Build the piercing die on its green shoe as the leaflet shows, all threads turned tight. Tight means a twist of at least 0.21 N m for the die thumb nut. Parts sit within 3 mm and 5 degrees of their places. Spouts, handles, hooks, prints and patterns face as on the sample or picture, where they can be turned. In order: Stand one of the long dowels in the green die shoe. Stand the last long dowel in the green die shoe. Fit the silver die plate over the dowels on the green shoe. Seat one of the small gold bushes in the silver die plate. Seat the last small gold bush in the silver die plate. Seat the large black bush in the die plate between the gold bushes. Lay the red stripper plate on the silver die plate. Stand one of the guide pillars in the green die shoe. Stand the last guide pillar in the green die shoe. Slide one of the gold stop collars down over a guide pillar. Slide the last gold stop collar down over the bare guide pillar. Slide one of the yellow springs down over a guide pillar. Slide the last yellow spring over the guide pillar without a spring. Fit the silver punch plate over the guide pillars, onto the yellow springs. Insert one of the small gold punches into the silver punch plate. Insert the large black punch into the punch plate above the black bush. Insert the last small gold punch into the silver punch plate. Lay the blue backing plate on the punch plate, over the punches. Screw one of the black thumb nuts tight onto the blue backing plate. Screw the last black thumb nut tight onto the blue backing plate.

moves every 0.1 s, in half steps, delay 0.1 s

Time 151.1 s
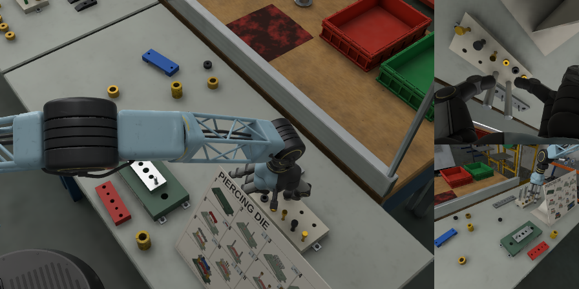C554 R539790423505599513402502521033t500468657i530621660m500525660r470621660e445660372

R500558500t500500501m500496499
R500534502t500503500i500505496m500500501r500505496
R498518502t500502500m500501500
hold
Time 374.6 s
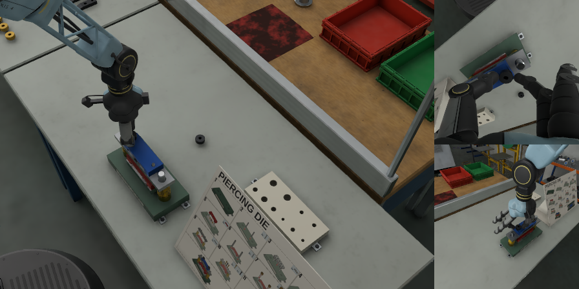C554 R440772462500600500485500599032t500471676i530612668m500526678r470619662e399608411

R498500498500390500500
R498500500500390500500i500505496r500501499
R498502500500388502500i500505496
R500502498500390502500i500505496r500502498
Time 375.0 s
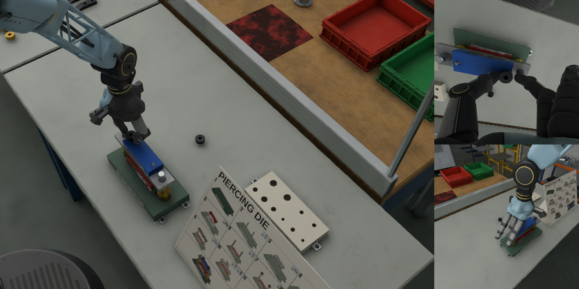C554 R440772462500600499420500560033t500471676i530619662m500527678r470621660e404611403

R502500498500392500500i500504496r500504496
R500500500500404500500m500496500
R500502500500418500500
R500502498500448500500m500496500
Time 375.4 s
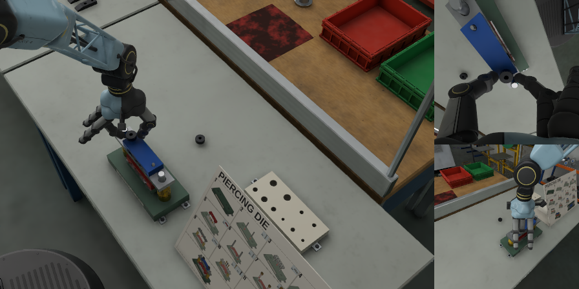C554 R440773462500600499401500490032t500471676i530624658m500526678r470621661e410615394

R500502498t500503499i500500501
R500500500500496500500t500507498i500496504m500493497r500501499
Rt500511497i500493506m500486495r500497502
R500500500t500512497i500491508m500484494r500494505
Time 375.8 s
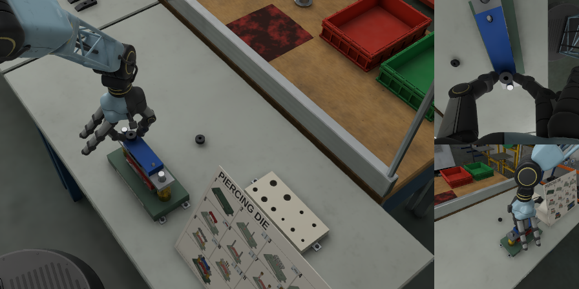C554 R440773462500600499406499466027t500473675i530624657m500523677r470620661e413617391

R500500500500512500500i500492506r500494505
R498500500500538500500i500492506m500484495r500495503
R498500500500566500500i500492506r500496503
R498500502500590500500i500492505r500496503
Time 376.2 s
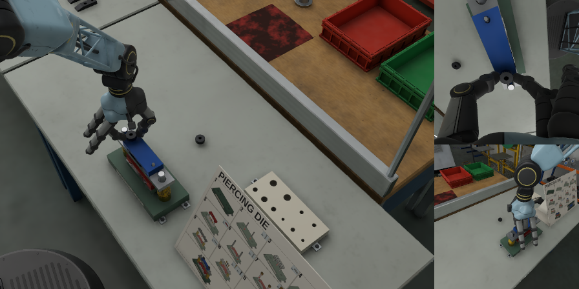C554 R440773462500600499403499476024t500475675i530614666m500522677r470611668e412616393

R500500502500602500500i500494504r500495503
R500500502500610500500r500498501
R500500502500612500500i500496502
R500500502500612500500i500497502r500497501
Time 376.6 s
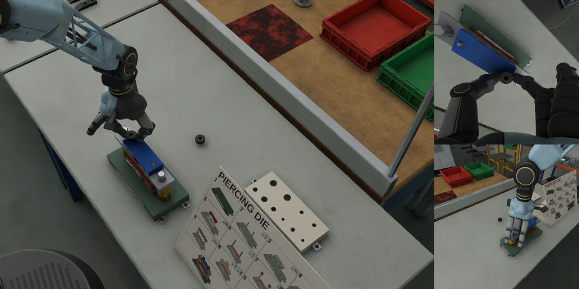C554 R440773462499600499409500542024t500474675i530606671m500521677r470606671e406612401

R500500500500612500500e475488540
R500500500500612500500i500497501r500495503
R500500500500612500500i500499500r500494503
R500500500500612500500
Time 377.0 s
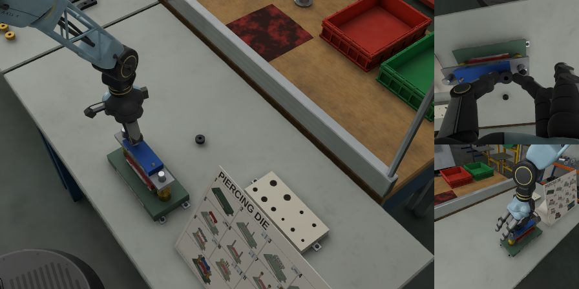C554 R440773462499600500466500594024t500474675i530603673m500521677r470603673e401609409

R500500500500612500500i500497501
R500500500500612500500r500497501
R500502500498612500500i500495502r500497501
R500502500498612500500i500495502r500497501
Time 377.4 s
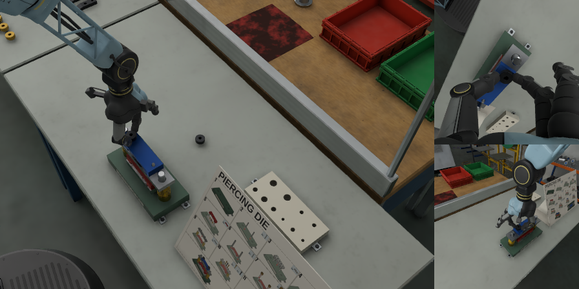C554 R441773462500600500542500591024t500474675i530599674m500521677r470597675e396607417

R500502500500612500500
R500502500500612500500
R500502500500612500500
R500502500500612500500m500486495
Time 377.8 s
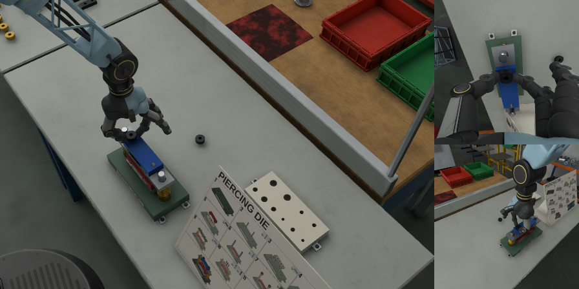C554 R441773462500600500594500535024t500474675i530595676m500521677r470595676e391607425

R500502500500602500500t500505499m500493498e484500527
R500502500500588500500t500499500m500500501
R500502500500560500500m500501500
R500500500t500499500
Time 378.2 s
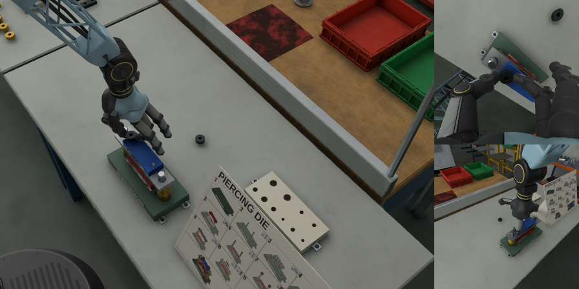C554 R441773462500600501594501465025t500474676i530595676m500522678r470595676e388606431

R500498500498488500500t500499500
R500498500500454500500t500498500m500501500
R500498500500424500500t500498500
R500500500500402500500t500499500
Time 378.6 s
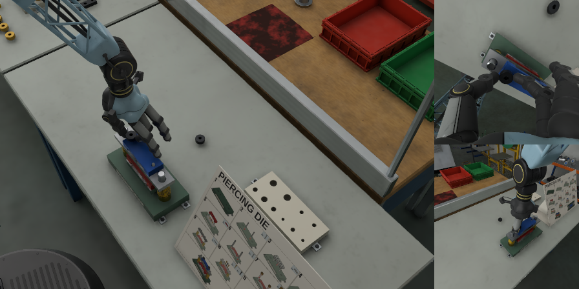C554 R441773462500600500594500466029t500472676i530595676m500524678r470595676e387606431

R500500500500390500500t500501500
R500500500500388500500t500501500i500510495m500502500r500510495
R500498500500388500500t500501500i500519489r500519489
R500498500500388500500t500499500i500520488m500502500r500520488
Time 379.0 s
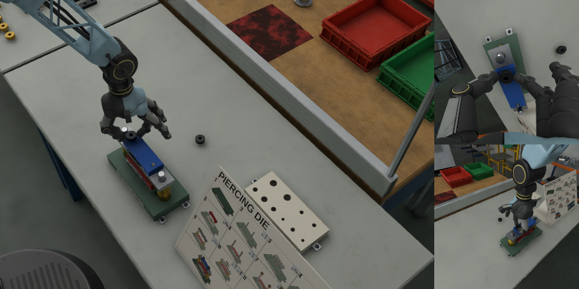C554 R441773462500600500593500536030t500472676i530596675m500525678r470596675e391606425

R500500502500388500500
R498500500500388502500i500509494r500509494
R498500500500388502500
R500500500500388500500i500504497r500504497
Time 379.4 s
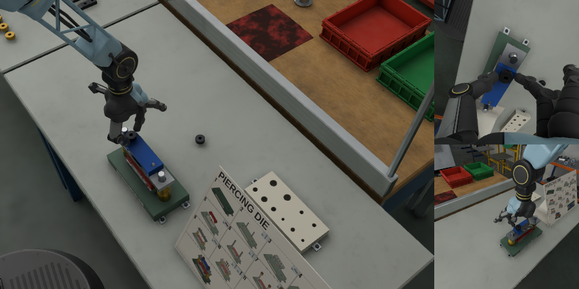C554 R441773462500600500540500591033t500471676i530617663m500526678r470617663e395607418

R500500500500388500500i500504497r500504497
R498500500500388500500i500504496r500504496
R498500500500388500500i500503497r500503497e532514453
R498500498500388500500i500501499r500501499
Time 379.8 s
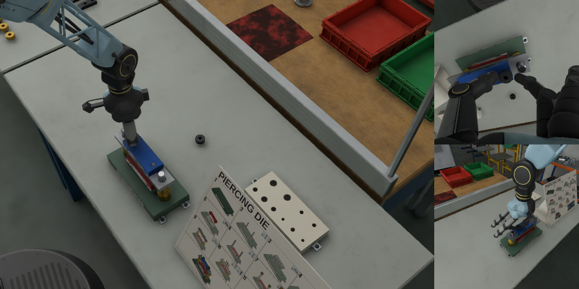C554 R440773462500600499464501593033t500471676i530623658m500527678r470623658e400609410

R500500498500390502500i500505496r500505496
R500500498500390502500i500505496r500505496
R500500500500390500500
R500500498500394500500t500501500m500499500
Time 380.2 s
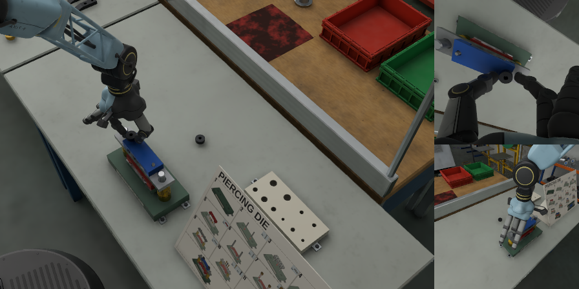C554 R440773462500600499409500541033t500471676i530624658m500527678r470624658e406612400

R500502500500404500500t500505500m500495500
R500504500500420500500
R500502500502450500500t500501500m500499500
Rt500503499i500500499m500495498r500500499
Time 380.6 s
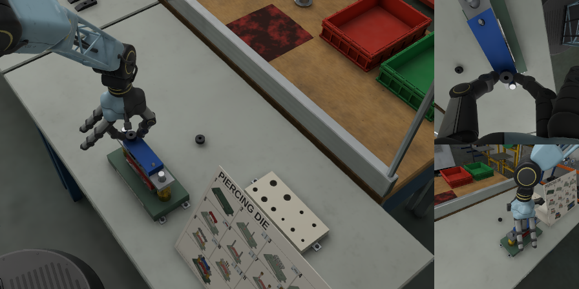C554 R440773462500600499403500475027t500473676i530623658m500524678r470623658e412616392

Rt500507498i500497502m500489496r500497503
Rt500511496i500493505m500483494r500493505
R500500500t500511496i500493505r500492506
R500500500500514500500t500512496i500495504r500492506
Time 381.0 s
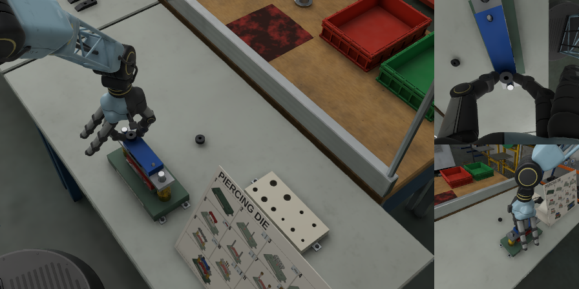C554 R440773462500600499406500467025t500474676i530616665m500522677r470619662e413617391

R500500500498540500500i500498501r500492505
R498500500498568500500m500484495r500492505
R498500502500590500500i500499500r500492505
R500500500500604500500i500495503r500492505
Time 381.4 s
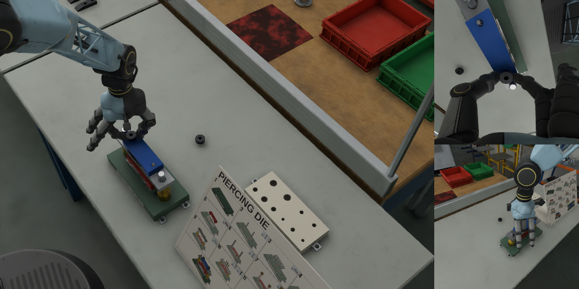C554 R440773462500600499400500491024t500474675i530609670m500521677r470608669e411615395

R500500500500610500500i500493504r500492504
R500500502500612500500
R500500502500612500500i500495502r500496502
R500500500500612500500i500496502r500496502
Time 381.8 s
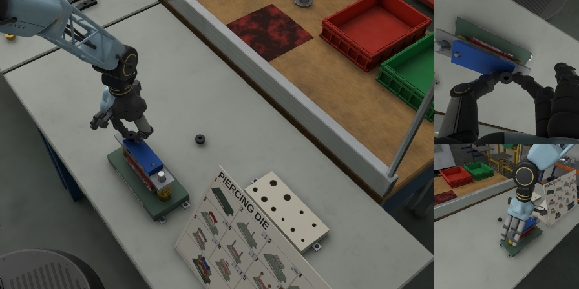C554 R440773462499600499421500561024t500474675i530603673m500521677r470599675e405611404

R500500502500612500500i500496502
R500500500500612500500i500495502
R500500500500612500500
R500500500500612500500
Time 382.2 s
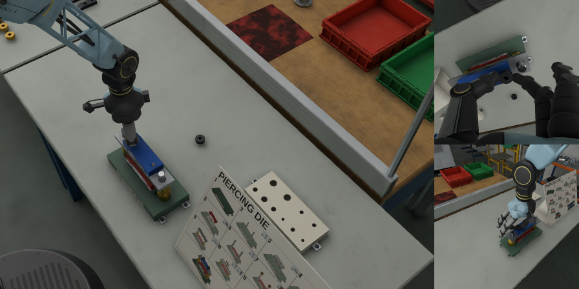C554 R441773462499600500486500599024t500474675i530598675m500521678r470595676e399609412

R500500500498612500500
R500502500498612500500
R500502500500612500500
R500502500500612500500e481498531
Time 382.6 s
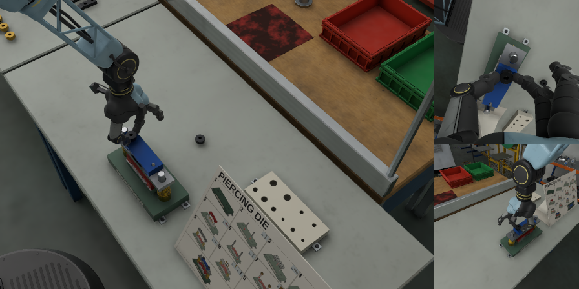C554 R441773462499600500560501580024t500474675i530595676m500521678r470595676e394607420

R500502500500612500500
R500502500498612500500
R500502500500612500500t500510497m500486495
R500502500500602500500t500505499m500493498
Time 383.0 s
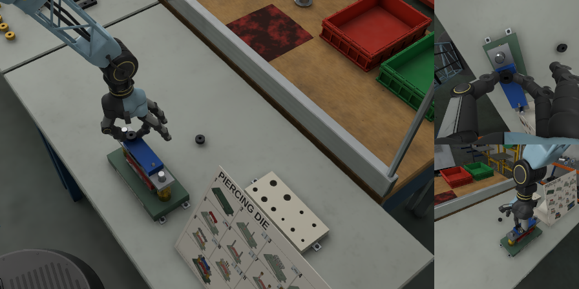C554 R441773462500600500599500514024t500474675i530595676m500521678r470595676e390607427

R500502500500586500500t500499500m500499500
R500502500498556500500m500501500
R500500500t500499500
R500498500500484500500t500499500m500501500
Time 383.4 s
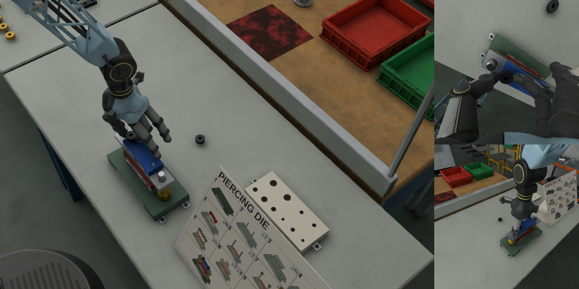C554 R441773462500600500590500456027t500473676i530595676m500523678r470595676e387607432

R500498500500450500500t500498500m500502500
R500498500500422500500t500498500
R500500500500402500500
R500498500500390500500i500505497m500501500r500505497
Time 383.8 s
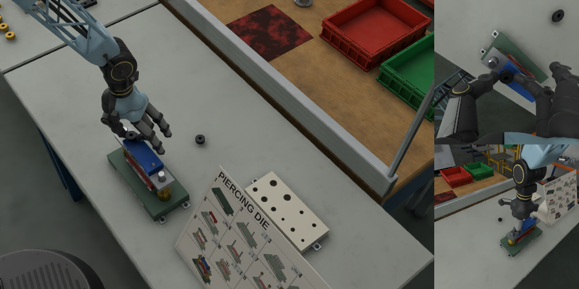C554 R441773462500600500598500481030t500471676i530595676m500525678r470595676e388606430

R500500500500386500500i500516491m500502500r500517491
R500498502500388500500i500517491r500520488
R500500502500388502500i500520487r500516490
R500500500500388502500i500515489r500512491
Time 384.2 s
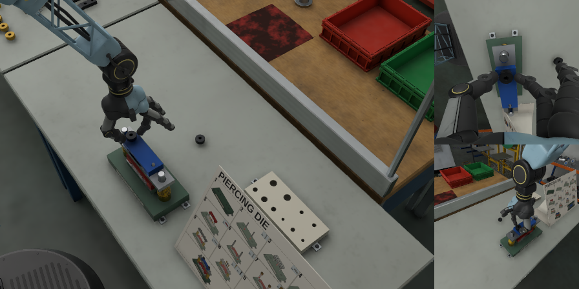C554 R441773462500600500583500555033t500471676i530608669m500526678r470609669e392607423

R500500500500388500500i500511492r500510492
R498500500502388500500
R496498500500388500500i500503498r500504496e528508454
R498500498500388500500
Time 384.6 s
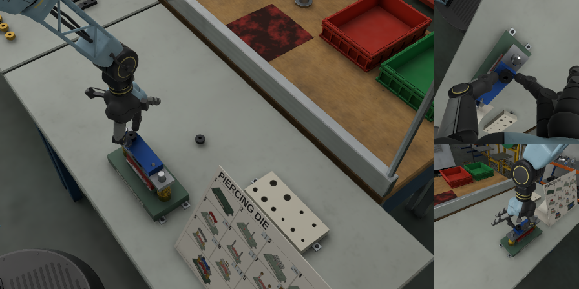C554 R440773462500600500520500598033t500471676i530624658m500527678r470623659e396608416

R500500500500388500500
R498500500500388502500
R500500500500388502500i500501499
R500500498500388500500
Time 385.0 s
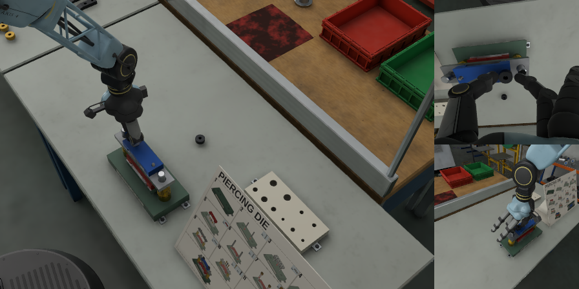C554 R440773462500600499445501583033t500471676i530623658m500527678r470624657e402610407

R500502498500390500500
R500500500500392500500i500502498
R500502500500396500500t500502500m500498500
R500502498500406500500t500505500i500502498m500495500
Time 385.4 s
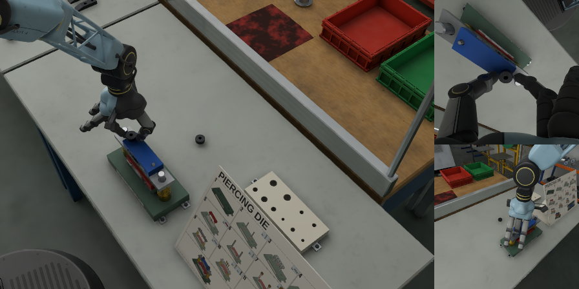C554 R440773462500600499402500521033t500471676i530623659m500527678r470624657e408613398

R498502498500422500500
R500500500500454500500t500501500i500502498m500498500
Rt500504498i500500499m500494497r500497503
R500500500500498500500t500509497i500497503m500487495r500494505
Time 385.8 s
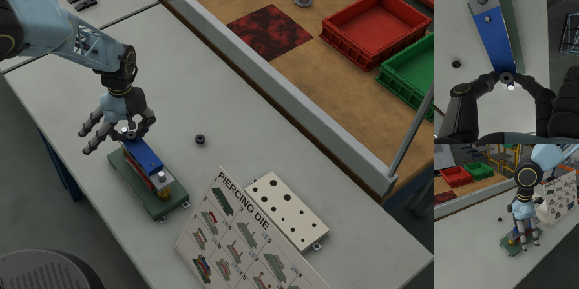C554 R440773462500600499405500468028t500473676i530622659m500524678r470624657e412617392

Rt500511496i500494505m500484494r500493506
Rt500507498i500493506m500490497r500492506
R500500500500516500500t500504499i500492506m500494499r500492506
R498500500500544500500r500492506
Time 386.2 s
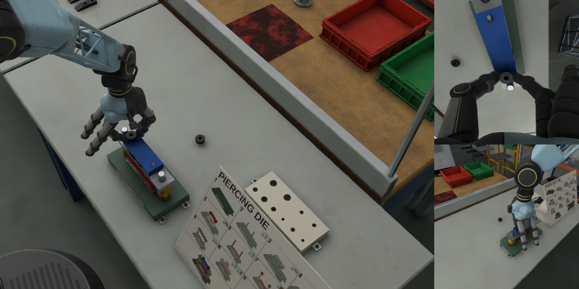C554 R440773462500600499406500467025t500474675i530616664m500522677r470617663e413617392

R498500502500572500500t500505499i500497502m500492498r500492505
R498500502500592500500t500507498m500490497r500492505
R500500500500604500500t500509497i500500499m500489496r500492505
R500500500500610500500t500510497i500501499m500487496r500492505
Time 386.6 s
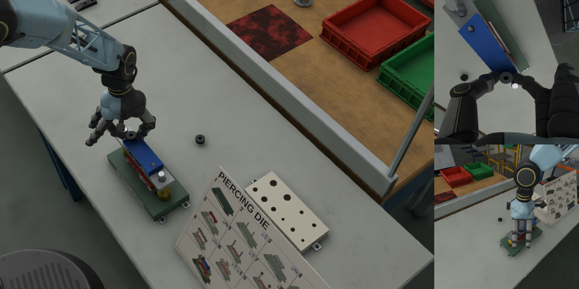C554 R440773462500600499400500509026t500473676i530607671m500522678r470607670e409614397

R500500502500612500500t500511497m500485495r500492504
R500500502500612500500t500512496
R500500500500612500500r500496502
R500500500500612500500i500504497r500497501
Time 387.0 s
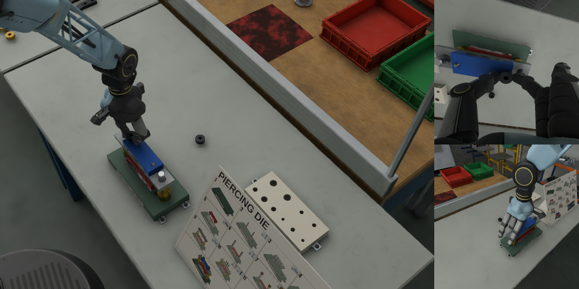C554 R440773462500600499435500576025t500474676i530604673m500521677r470598675e403610407

R500500500500612500500
R500500500500612500500
R500500500500612500500
R500500500500612500500
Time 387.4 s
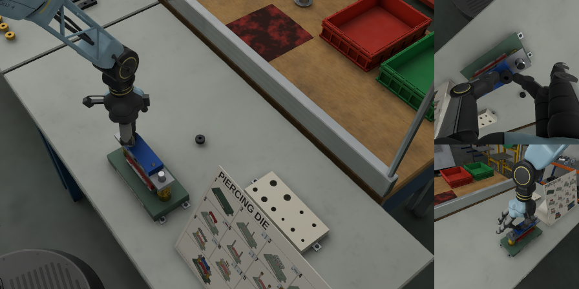C554 R441773462499600500508500600025t500474676i530602674m500522678r470595676e398608415

R500502500500612500500
R500502500500612500500
R500502500500612500500e481498533
R500502500498612500500
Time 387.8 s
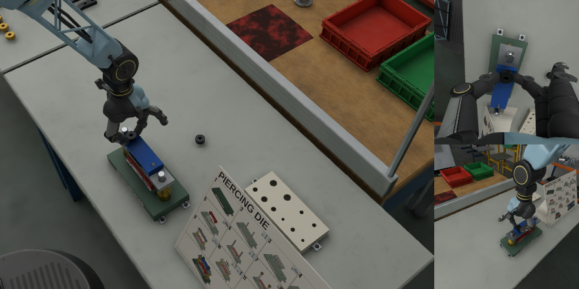C554 R441773462500600501576500565025t500474675i530602674m500522678r470595676e393607422

R500502500498612500500
R500502500500612500500t500510497i500506497m500487495
R500502500500600500500t500504499i500502499m500494498
R500502500500584500500t500499500i500499500m500500501
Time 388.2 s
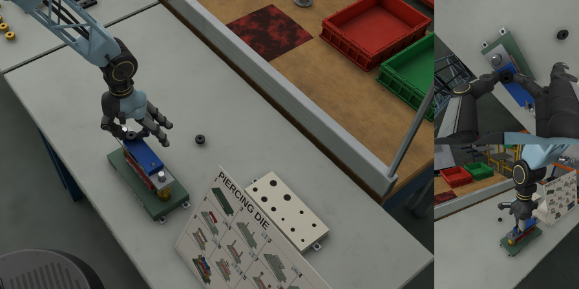C554 R441773462500600500600500493025t500474675i530603674m500522678r470595676e389607429

R500500500500552500500m500501500
R500500500500520500500t500499500i500498501
R500498498500480500500t500499500m500500499
R500498500500448500500t500498500i500505498m500503500r500505497
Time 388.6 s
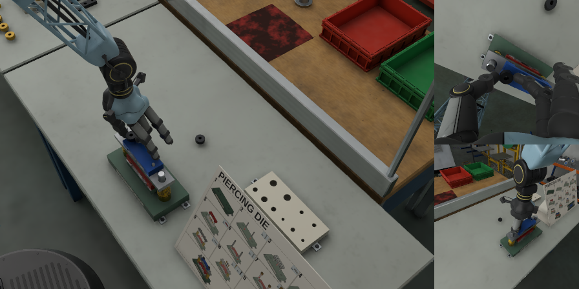C554 R441773462500600501589500454028t500473676i530602674m500524678r470595676e387607433

R500498500500418500500t500498500m500503500
R500500500500400500500t500498500i500502499m500502500
R500500502500390500500t500499500i500508494r500513493
R500500502500388500500t500501500i500507495r500517490
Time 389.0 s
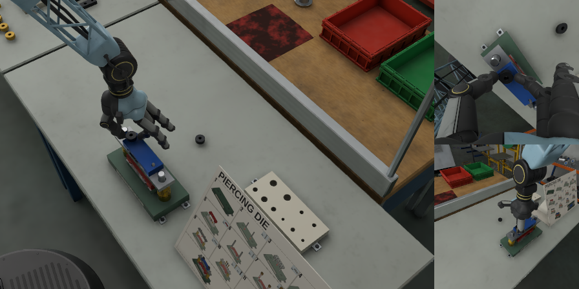C554 R441773462500600500600500502033t500471676i530606672m500526678r470599673e389606428

R500498500500388500500t500501500i500514490
R500498500500388500500i500512491m500501500r500511492
R500498500500388500500i500509493r500509493
R498500500500388500500i500505496r500507494
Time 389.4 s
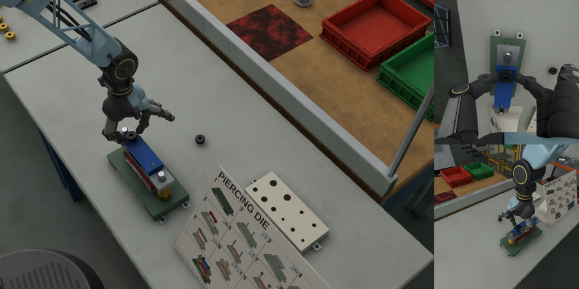C554 R441773462500600500570500572032t500471676i530615665m500526678r470616664e393607422

R498500500500388502500i500505496r500505496
R498500500500388502500r500503498e530510454
R500500500500388500500i500505496
R500500500500388500500i500504496
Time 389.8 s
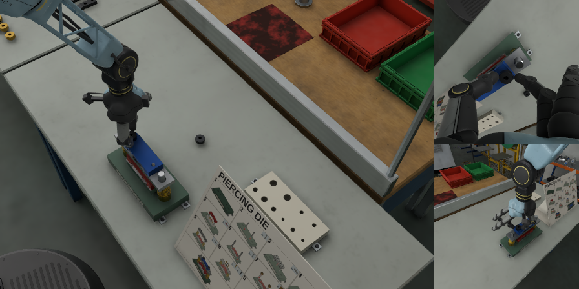C554 R440773462499600499499501600033t500471676i530620661m500527678r470624657e398608414

R498500500500388500500
R500500500500388500500
R500500498500388500500
R500502498500390502500
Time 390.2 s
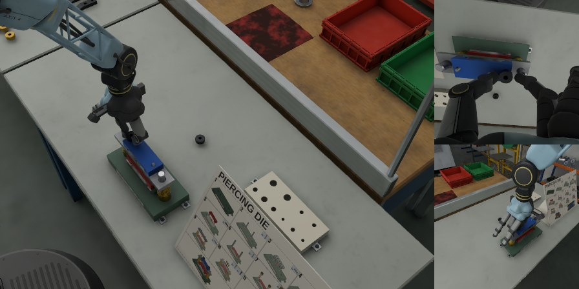C554 R440773462500600499428501570033t500471676i530624657m500527678r470624657e403610405

R500502498500392502500
R500500498500396500500t500502500m500498500
R500500500502408500500t500505500m500496500
R498502500500426500500m500496500
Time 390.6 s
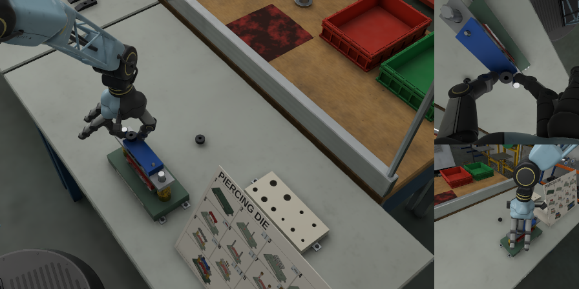C554 R440773462500600499400500501033t500471676i530624657m500527678r470624657e409614396

R500502500500456500500t500501500m500499500
Rt500503499i500498502m500496499r500498501
Rt500507497i500494505m500490496r500494505
Rt500511496i500493506m500484494r500493506
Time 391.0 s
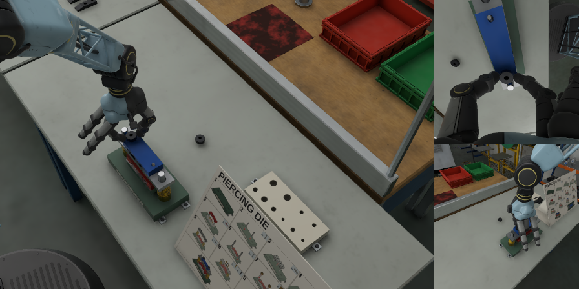C554 R440773462500600499406500466028t500473676i530624657m500524678r470624658e412617392

Ri500492506r500492506
R500500500500518500500t500518493i500492506m500474489r500492506
R500500500500546500500t500527488i500492506m500462480r500492506
R498500500500576500500t500528488i500492505m500461480r500492505
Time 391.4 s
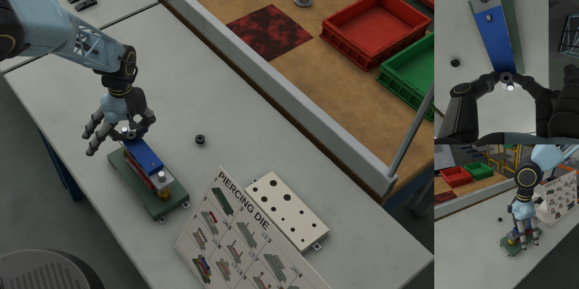C554 R440774462500600499405500470024t500475675i530615664m500521677r470614665e412616393

R498500502500596500500t500529487i500492505m500460479r500492505
R498498502500608500500i500492505r500492505
R500498502500610500500i500492505r500492505
R500498502500610500500i500492504r500492504e473484540
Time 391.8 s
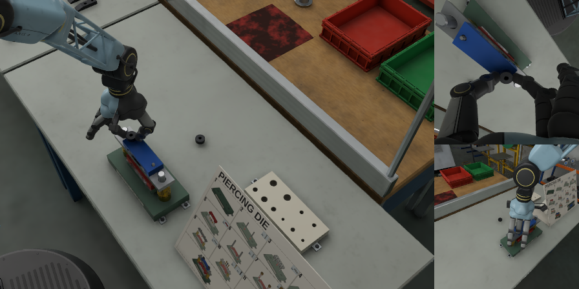C554 R440774462500600499405500530022t500475675i530606671m500521676r470605671e407613400

R500498502500610500500
R500498500500610500500i500495502
R500498502500612500500i500496502r500497501
R500498502500614500500
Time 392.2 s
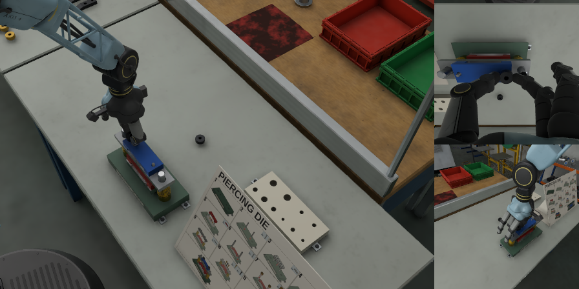C554 R440774462499600500452500588022t500475675i530597675m500521676r470597675e402610409

R500498500500614500500
R500498500500614500500
R500500500498610500500
R500500500498602500500
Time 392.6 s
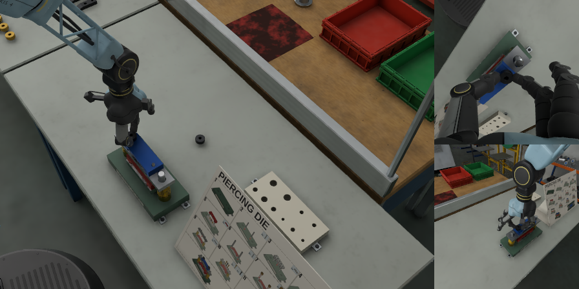C554 R441774462499600500529500596022t500475675i530594676m500521676r470595676e397608416

R500500502500588500500
R500500500500570500500
R500500500500554500500
R500500502500546500500
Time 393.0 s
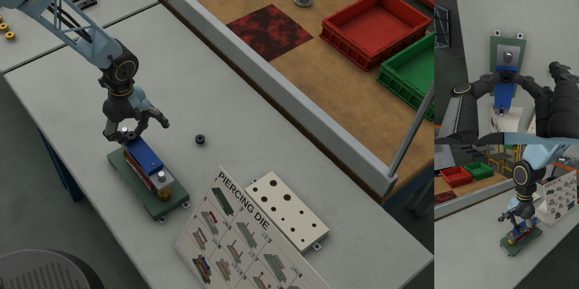C554 R441774462499600500580500561022t500476675i530594677m500521676r470595676e393607423

R500500500500540500500
R500500500500530500500
R500500500500492500500
hold
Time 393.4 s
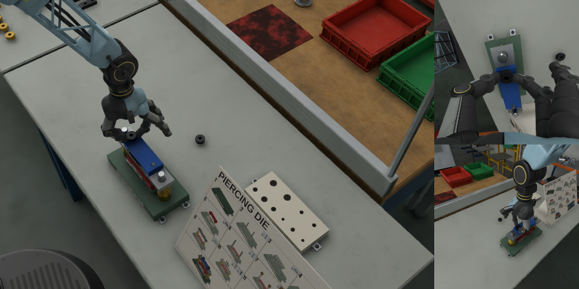C554 R441774462500600501593500537023t500475675i530594677m500521676r470595676e391607425

hold
hold
hold
R500500502500506500500
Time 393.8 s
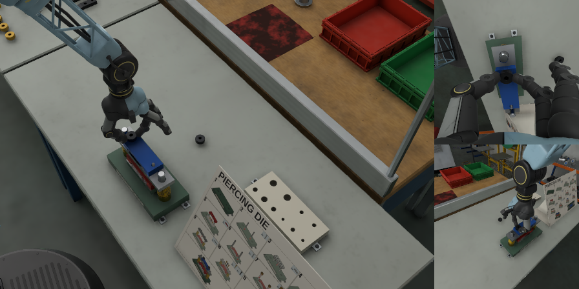C554 R441774462500600501590500544022t500476675i530594677m500521676r470595676e392607424

R500500502498512500500
R500500502498514500500
R500500502500514500500
R500500502500510500500
